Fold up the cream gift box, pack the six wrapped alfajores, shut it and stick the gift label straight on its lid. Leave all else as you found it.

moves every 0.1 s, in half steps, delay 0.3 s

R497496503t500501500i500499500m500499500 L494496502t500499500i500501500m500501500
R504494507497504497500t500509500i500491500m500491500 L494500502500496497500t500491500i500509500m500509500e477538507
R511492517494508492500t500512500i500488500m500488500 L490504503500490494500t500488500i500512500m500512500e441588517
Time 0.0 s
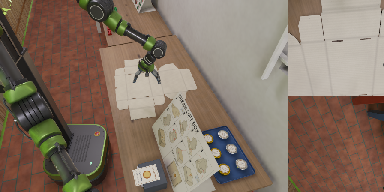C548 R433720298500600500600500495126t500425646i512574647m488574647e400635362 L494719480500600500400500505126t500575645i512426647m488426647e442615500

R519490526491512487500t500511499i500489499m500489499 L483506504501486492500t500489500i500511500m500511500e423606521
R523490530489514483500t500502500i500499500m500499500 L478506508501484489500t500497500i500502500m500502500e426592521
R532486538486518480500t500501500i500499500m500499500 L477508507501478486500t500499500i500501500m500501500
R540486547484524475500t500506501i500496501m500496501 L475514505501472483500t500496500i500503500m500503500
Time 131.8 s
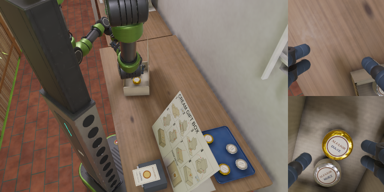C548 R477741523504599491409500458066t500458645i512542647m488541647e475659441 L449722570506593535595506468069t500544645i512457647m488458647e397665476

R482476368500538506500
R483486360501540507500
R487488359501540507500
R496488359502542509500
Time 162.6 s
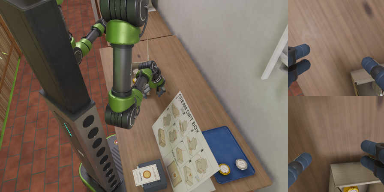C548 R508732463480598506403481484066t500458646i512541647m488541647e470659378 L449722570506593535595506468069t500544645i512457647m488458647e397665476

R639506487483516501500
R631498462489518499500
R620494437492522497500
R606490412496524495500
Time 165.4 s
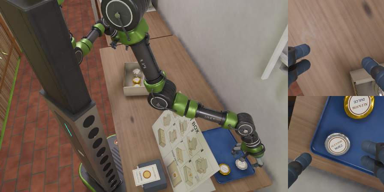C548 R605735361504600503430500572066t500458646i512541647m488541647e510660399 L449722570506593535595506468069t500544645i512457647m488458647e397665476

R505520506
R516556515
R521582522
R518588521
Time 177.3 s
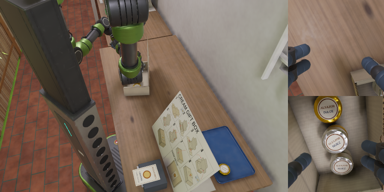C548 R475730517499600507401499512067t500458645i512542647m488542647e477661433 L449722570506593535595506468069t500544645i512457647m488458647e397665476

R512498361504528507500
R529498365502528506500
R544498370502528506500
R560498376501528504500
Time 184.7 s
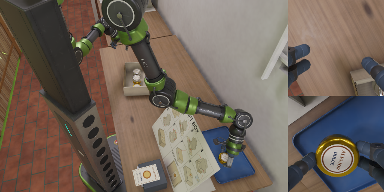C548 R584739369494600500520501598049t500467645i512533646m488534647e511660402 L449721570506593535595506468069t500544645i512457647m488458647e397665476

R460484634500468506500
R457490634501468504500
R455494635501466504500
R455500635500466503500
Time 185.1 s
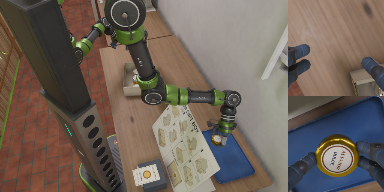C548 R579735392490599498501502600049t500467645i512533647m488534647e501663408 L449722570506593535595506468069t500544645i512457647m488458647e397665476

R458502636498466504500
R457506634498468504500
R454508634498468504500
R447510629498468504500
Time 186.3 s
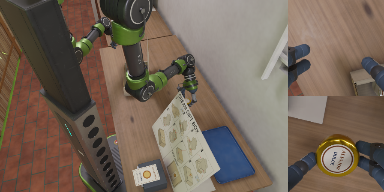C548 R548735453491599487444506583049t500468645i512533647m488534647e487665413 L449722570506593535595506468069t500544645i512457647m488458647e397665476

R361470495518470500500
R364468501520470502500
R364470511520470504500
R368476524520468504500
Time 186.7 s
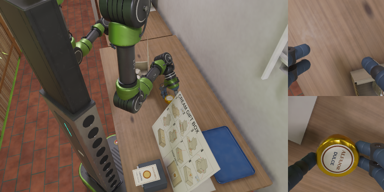C548 R524731455496600493429502571049t500468645i512533647m488534647e476664397 L449722570506593535595506468069t500544645i512457647m488458647e397665476

R369484541518468506500
R376492558515468505500
R383500576510470505500
R395508592505472503500
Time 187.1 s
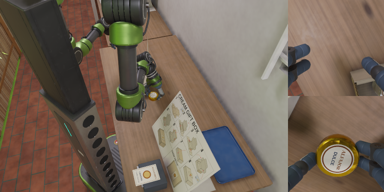C548 R501726458496600503417495556049t500467645i512533647m488534647e478661382 L449722570506593535595506468069t500544645i512457647m488458647e397665476

R408514605501472502500
R428516616496474498500
R452514628492474497500
R478506634486476493500
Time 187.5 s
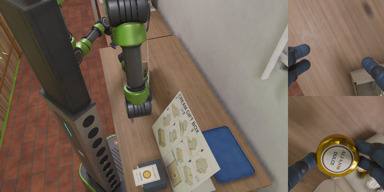C548 R482727472494600508409492540049t500468645i512533647m488534647e486663388 L449722570506593535595506468069t500544645i512457647m488458647e397665476

R501498636482476491500
R513492610485480492500
R512492566
hold
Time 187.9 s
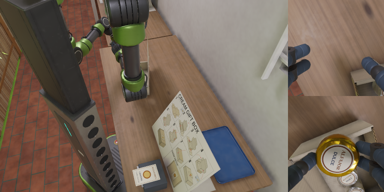C548 R475729497497600499403497524049t500467645i512533647m488534647e480664419 L449722570506593535595506468069t500544645i512457647m488458647e397665476

hold
hold
hold
hold
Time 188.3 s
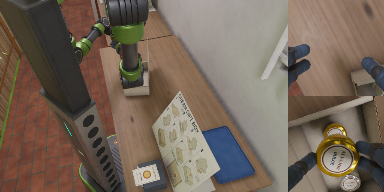C548 R476728506499600495402500519049t500467645i512533647m488534647e478663428 L449722570506593535595506468069t500544645i512457647m488458647e397665476

hold
R500500500
hold
R500500497
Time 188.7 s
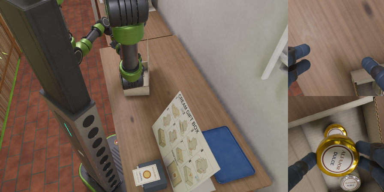C548 R476728506499600495402500519049t500467645i512533647m488534647e478663428 L449722570506593535595506468069t500544645i512457647m488458647e397665476

hold
hold
hold
R500538497
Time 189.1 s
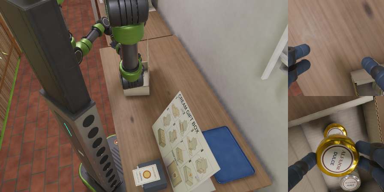C548 R476728506499600495402500519049t500467645i512533647m488534647e478663428 L449722570506593535595506468069t500544645i512457647m488458647e397665476

R503574497
R503602495
R503600495500500500500
R502582496
R500558497
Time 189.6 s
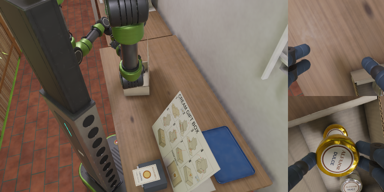C548 R476734506499600495402500519049t500467645i512533647m488534647e478663429 L449722570506593535595506468069t500544645i512457647m488458647e397665476

R500530497
R500512497
hold
hold
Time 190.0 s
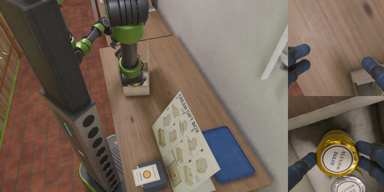C548 R477750506499600494402500519049t500467645i512533647m488534647e477661434 L449722570506593535595506468069t500544645i512457647m488458647e397665476

hold
hold
hold
R500498497t500509499m500489498
hold
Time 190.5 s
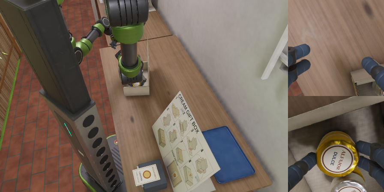C548 R477751506499600495402500519049t500467645i512533647m488534647e477661434 L449722570506593535595506468069t500544645i512457647m488458647e397665476

hold
R500498497t500505499i500496499m500495499
R500496497t500501500i500501500m500501500
Rt500499500i500502500m500502500
Rt500498500i500503500m500503500
Rt500497500i500504500m500504500
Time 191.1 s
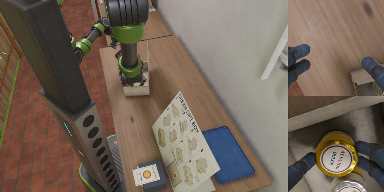C548 R477751505499600495402500519050t500466645i512533647m488533647e477661434 L449722570506593535595506468069t500544645i512457647m488458647e397665476

Rt500493500i500507500m500507500
Rm500505500
Rt500495500
Ri500501500
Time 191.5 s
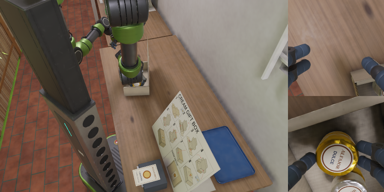C548 R477751505499600495402500519055t500464645i512536647m488536647e477661434 L449722570506593535595506468069t500544645i512457647m488458647e397665476

hold
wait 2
R500476497
R500440497
R499406498
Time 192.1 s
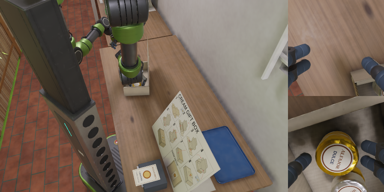C548 R477751505499600495402500519066t500458645i512541647m488541647e477661434 L449722570506593535595506468069t500544645i512457647m488458647e397665476

R495390497
R476394497
R449408496
R441434495
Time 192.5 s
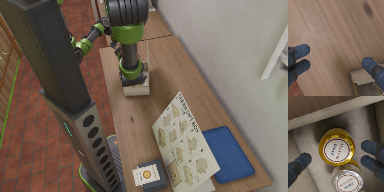C548 R477742506499600495402500519066t500458645i512541647m488541647e477662430 L449722570506593535595506468069t500544645i512457647m488458647e397665476

R458462497
hold
hold
hold
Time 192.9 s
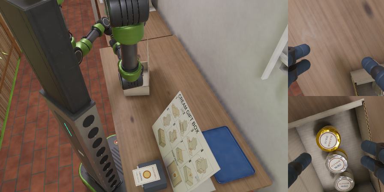C548 R471726505499600495402500519066t500458645i512541647m488541647e477663428 L449722570506593535595506468069t500544645i512457647m488458647e397665476

hold
R500494497 L500494497
R500482497e500484500 L500482497e500484500
R500470497e500470500 L500470497e500470500
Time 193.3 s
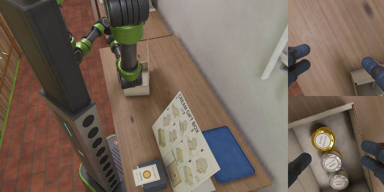C548 R468724505499600495402500519066t500458645i512541647m488541647e476663429 L449722570506593535595506468069t500544645i512457647m488458647e397665476

R500466497e500462503 L500464497e500462500
R500476497e500472503 L500474497e500474500
hold
hold
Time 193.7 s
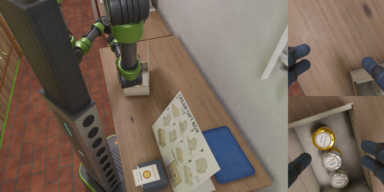C548 R468722505499600495402500519066t500458645i512541647m488541647e476660429 L449719570506593535595506468069t500544645i512457647m488458647e397663476

L499498498
hold
hold
hold
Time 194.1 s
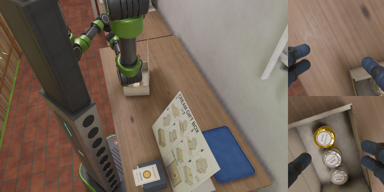C548 R468719505499600495402500519066t500458645i512541647m488541647e476657429 L449716570506593535595506468069t500544645i512457647m488458647e397659476

B499503498
B498508492
B497515484
B495523477
B493530470
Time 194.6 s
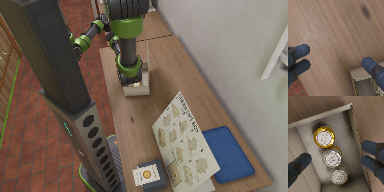C548 R468719505499600495402500519066t500458645i512541647m488541647e476657429 L449716570506593535595506468069t500544645i512457647m488458647e396660476

B492537464
B491543458
L497500500 B490548452
B489553447
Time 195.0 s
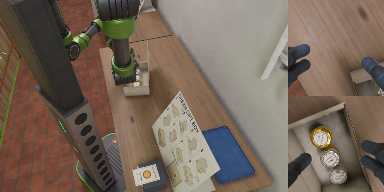C548 R465719507499600495403500526066t500458645i512541647m488541647e467657430 L450716572508593535592506462069t500544645i512457647m488458647e391660482

B489557443
B489560440
B489562437
B488564436
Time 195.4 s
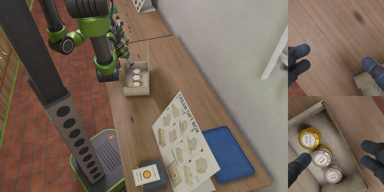C548 R458719511498600495408500539066t500458645i512541647m488541647e449657435 L452716578513593533586506450069t500544645i512457647m488458647e381660497

B488565435
R499500498 B488565436
B488563437
B488561439
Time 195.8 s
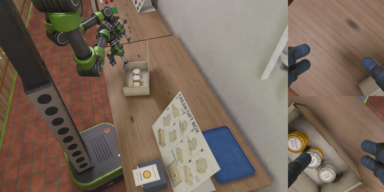C548 R449719519497600496417500555066t500458645i512541647m488541647e427657445 L456716586519593530575506434069t500544645i512457647m488458647e372660519

B489558441
B489555445
B490550450
B491545455
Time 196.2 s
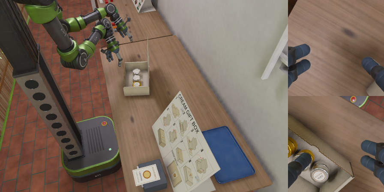C548 R441719529497600496430500572066t500458645i512541647m488541647e402657464 L462716593525593525560506420069t500544645i512457647m488458647e366660548

B492539461
B492533467
B494526474
B496519481
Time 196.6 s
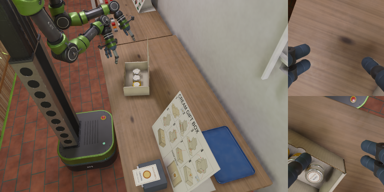C548 R438719536496600497440500580066t500458645i512541647m488541647e392657474 L467716597528593522549505413069t500544645i512457647m488458647e365660562

B498511488
hold
hold
hold
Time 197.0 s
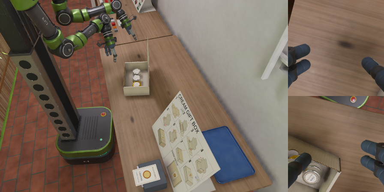C548 R436719541496600497447500585066t500458645i512541647m488541647e386657483 L470716599530593519541505409069t500544645i512457647m488458647e366660573

hold
hold
hold
hold
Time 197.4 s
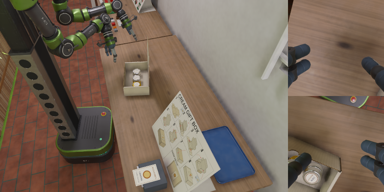C548 R437719540496600497448500585066t500458645i512541647m488541647e385657484 L471716598530593519541506409069t500544645i512457647m488458647e366660574

hold
hold
R502500493500502500500 L499498496502502499500t500499500i500501500m500501500
R516508479504516499500 L503494492504510499500t500491500i500509500m500509500
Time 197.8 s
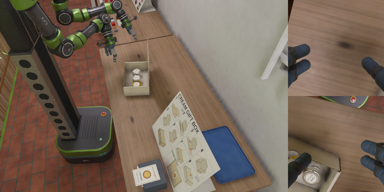C548 R436719541496600497448500585066t500458645i512541647m488541647e385657484 L471716599530593519541505409069t500544645i512457647m488458647e366660574

R533518461510530499500 L508490485507520496500t500488500i500512500m500512500
R545526445513540500500 L513488481510528494500t500488500i500512500m500512500
R550526439513544500500 L513488478512532492500t500488500i500512500m500512500
R552524437513546500500 L513486478513532494500t500496499i500503499m500503499
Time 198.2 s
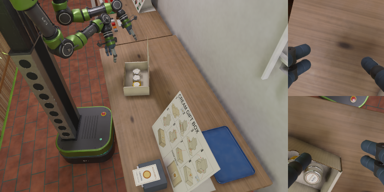C548 R437719540496600498450500586066t500458645i512541647m488541647e385657483 L471716599531593519539506408065t500542646i512460647m488460647e366660574

R550520439513546500500 L513486478513532494500t500488497i500509498m500509498
R550518436513546500500 L513486478510532494500t500498500i500501500m500502500
R550514436513544500500 L514488480509532492500t500490498i500508499m500508499
R551512433513544500500 L514488480509532492500t500501501i500501501m500501501
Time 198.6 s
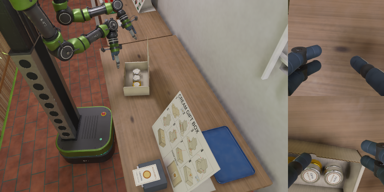C548 R446724531496600506473493596066t500458645i512541647m488541647e386658479 L474714596538591520523511403037t500528645i512473647m488473647e367660574

R549508432513544500500 L514488480509532492500t500495499i500504499m500504499
R546502427516544500500 L514486480509532492500t500504502i500499501m500498501
R541498425516544500500 L512486480509532492500
R537492424516544500500 L512486480509532492500i500498501
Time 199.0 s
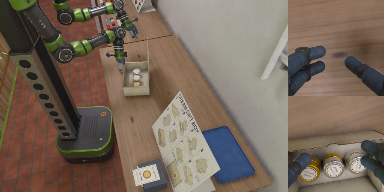C548 R455727520499599515500485599066t500458645i512541647m488541647e388658476 L477712592545588517504517402024t500520644i512478646m488479646e368660575

R533490422516544500500 L513488481508532494500
R529486420518544500500 L514488483508532494500
R523482420520544499500 L514488483506532492500
R521480419520542499500 L513486481506532492500
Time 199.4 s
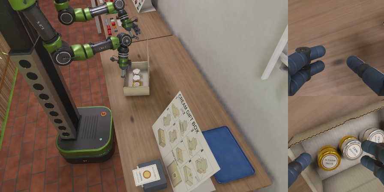C548 R463727507504597524526475593066t500458645i512541647m488541647e388658472 L479710588552584512486523404029t500524646i512477647m488477647e369660575

R516478420519542497500 L513486481506532492500
R513478420519542497500 L514488480506532492500
R515478422519542497500 L516488481505532490500
R517478425520542496500 L513488481505532490500
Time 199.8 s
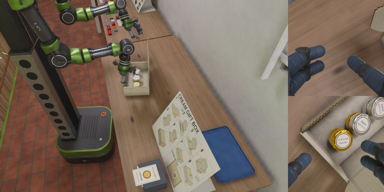C548 R468724492513593535552464578066t500458645i512541647m488541647e385659467 L482708585558581504467529410029t500524646i512477647m488477647e372660576

R518480429520542496500 L514488483505532490500
R522480434520542496500 L514488483503534492500
R527480440519542497500 L514486483503534492500
R535478446520542499500 L514486483503534492500
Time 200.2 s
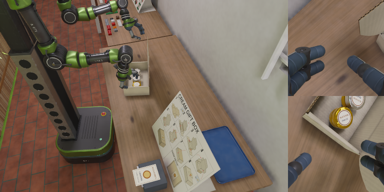C548 R471720480523589540567456560066t500458645i512541647m488541647e383659465 L485706582562578496454533418029t500524646i512477647m488477647e375660577

R540478455520542499500 L514488483503532492500
R545474467520542499500 L516488481502532490500
R547470478521542497500 L514488483501532492500
R547466494524540500500 L514488483501532492500
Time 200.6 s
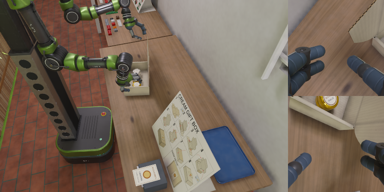C548 R477716468537582543579448532066t500458645i512541647m488541647e385659463 L488704578565575484438538431029t500524646i512477647m488477647e380659578

R548462507527538501500 L515486484501532492500
R548456522528536502500 L514488483499534490500
R545450535531536502500 L515486484499534490500
R542444546532534504500 L514488483499534490500
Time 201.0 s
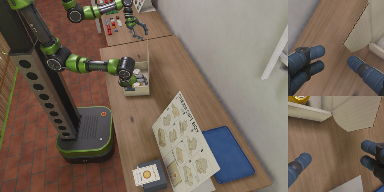C548 R484712464547577543583445508066t500458645i512541647m488541647e388658462 L491702575564572473430542443029t500524646i512477647m488477647e383659579

R534446550532530507500 L515486484499530490500
R521460537524520506500 L508492488500522494500
R510478521
L499498498
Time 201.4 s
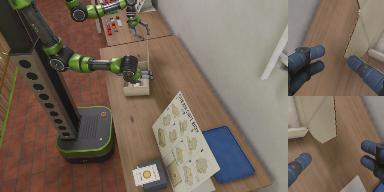C548 R493704469556570545583447480066t500458645i512541647m488541647e392658461 L494700571562568460422546458029t500524646i512477647m488477647e389658580

hold
hold
R499510511497496503500t500504500i500496500m500496500 L499508493504502505500
R501522523492490506500t500512500i500488500m500488500 L500518484506504510500
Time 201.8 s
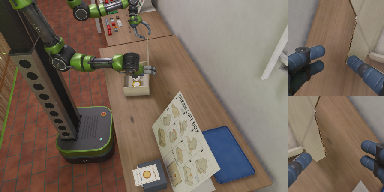C548 R496699474558567547582452467066t500458645i512541647m488541647e394657461 L495699570559566454419548466029t500524646i512477647m488477647e392657581

R500536534489488512500t500512500i500488500m500488500 L501534473509508513500
R500544537489488515500t500512500i500488500m500488500 L503544466510510518500
R500550537490488516500t500503500i500498500m500497500 L501552465509510516500
R499550535492490515500t500511497i500491498m500491498 L501550465507508515500
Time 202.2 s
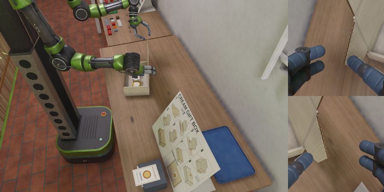C548 R496700476556568547583453470058t500462646i512537647m488537647e395657461 L495700569557569455418547467029t500524646i512477647m488477647e393657581

R498536525t500502500i500498500m500498500 L498534476503506510500
Rt500510497i500492498m500492498 L498516488
Rt500500502i500499501m500499501
Rt500505499i500496499m500495499
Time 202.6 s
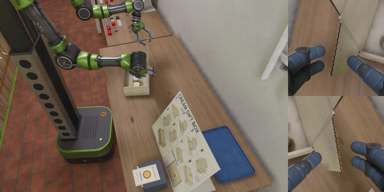C548 R497710483545576546589460479032t500476644i512525646m488525646e402656462 L495710562547577456412539475029t500524646i512477647m488477647e399655579

Rt500497501i500502501m500502501
Rt500502501i500498501m500497501 Lt500495500i500504500m500504500
Rt500502501i500497501m500497501 Lt500494500i500505500m500505500
Ri500496500m500495500 Lt500494500i500505500m500505500
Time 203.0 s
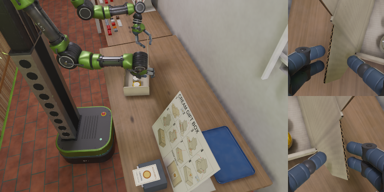C548 R496712484544577546590461480026t500479645i512522646m488522646e402655462 L495711561545577456411538476029t500524646i512477647m488477647e400655579

Rt500505500i500495500m500494500 Lt500494500i500505500m500505500
Ri500495500m500495500 Lt500494500i500505500m500505500
Rt500505500i500495500m500495500 Lt500494500i500505500m500505500
Rt500505500i500495500m500494500 Lt500494500i500505500m500505500
